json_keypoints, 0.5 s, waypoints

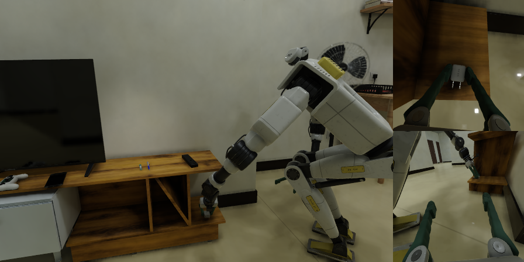R 311 -137 223, 32 94 -12, 95 -31 8, 124. L 664 308 153, 36 -43 -83, -77 -64 0, 34. Camera -12 1404 988, 54 -81 -24, -83 -55 -3
{"right": {"points": [272.3, -250.0, 237.9, 243.0, -114.7, 217.2, 379.1, -160.1, 229.3]}, "left": {"points": [620.4, 359.5, 252.4, 643.0, 290.6, 153.0, 684.7, 325.2, 153.2]}}

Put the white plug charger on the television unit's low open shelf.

{"right": {"points": [272.2, -249.8, 237.8, 242.9, -114.5, 217.2, 379.1, -159.8, 229.2]}, "left": {"points": [619.6, 360.1, 251.5, 633.5, 283.9, 152.2, 692.2, 332.7, 152.3]}}
